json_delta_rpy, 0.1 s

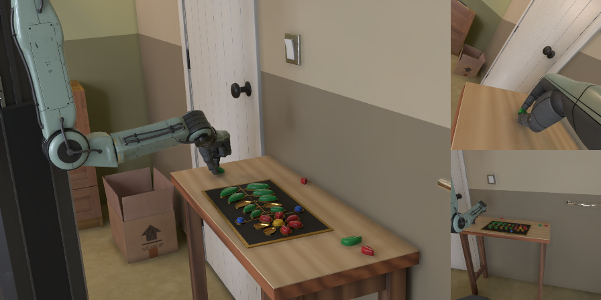R 149 490 28, -12 31 -95, -34 88 33, 0, tips 20 42 149, 22 69 150, 8 52 79, -14 50 70. Base. Camera 1219 -773 575, -60 74 -29, 79 61 -7

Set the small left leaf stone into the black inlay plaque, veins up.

{"arm": {"position": {"x": 0.8, "y": -1.5, "z": 0.1}, "rotation": {"roll": 3.8, "pitch": 1.1, "yaw": 0.1}}}
